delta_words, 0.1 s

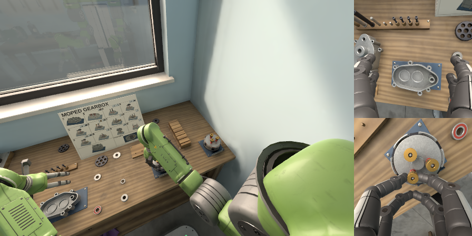R -107 679 327, 0 100 0, 97 0 -23, 12, tips 18 -14 146, 18 14 146, -18 4 145, -18 -5 145. L -554 609 197, -29 91 30, 89 15 43, 126, tips 18 74 147, 18 -74 147, -18 -74 147, -18 74 147. Base. Camera 774, 0 72 70, 100 0 0

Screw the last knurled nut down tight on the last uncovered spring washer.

R left 1 up 1 cw 4 close 12t500523488i500466480m500469479r500531480 L right 0 B500500500
